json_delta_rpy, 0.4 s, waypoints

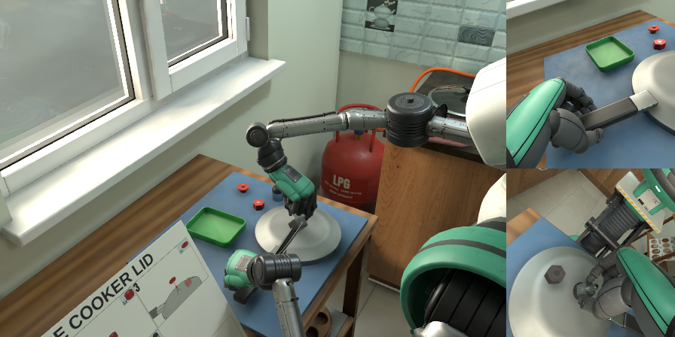R 503 -49 82, 0 1 -100, -99 -13 0, 11, tips 16 29 124, 16 64 125, 7 45 63, -10 43 56, -22 42 51. L 477 145 45, 9 -40 -91, -99 -12 -4, 26, tips 15 -25 124, 20 -66 126, 4 -66 125, -12 -66 122, -28 -65 109. Base. Camera -2 690 819, 54 -62 -56, -76 -64 -3

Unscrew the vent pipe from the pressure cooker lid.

{"right": {"position": {"x": -0.5, "y": 0.5, "z": 0.1}, "rotation": {"roll": -0.6, "pitch": 0.3, "yaw": 36.7}, "grip": 0.00, "thumb": {"thumb_x": -0.1, "thumb_y": 2.8, "thumb_z": -0.5}, "index": {"index_x": 0.6, "index_y": -2.2, "index_z": -0.5}, "middle": {"middle_x": 0.0, "middle_y": 0.0, "middle_z": -0.1}, "ring": {"ring_x": -0.1, "ring_y": 0.2, "ring_z": -0.1}, "little": {"little_x": 0.5, "little_y": -0.4, "little_z": 0.3}}, "left": {"position": {"x": 0.1, "y": 0.4, "z": 0.0}, "rotation": {"roll": 0.0, "pitch": 0.1, "yaw": 0.6}, "grip": 0.12, "thumb": {"thumb_x": 0.9, "thumb_y": -31.5, "thumb_z": -11.9}, "index": {"index_x": -0.6, "index_y": 17.0, "index_z": -5.9}, "middle": {"middle_x": 0.4, "middle_y": 7.0, "middle_z": -2.3}, "ring": {"ring_x": 0.3, "ring_y": 4.3, "ring_z": -1.5}, "little": {"little_x": 0.6, "little_y": 2.0, "little_z": -0.7}}, "base": {"forward": 0.0, "left": 0.3, "turn_left": 0.0}}
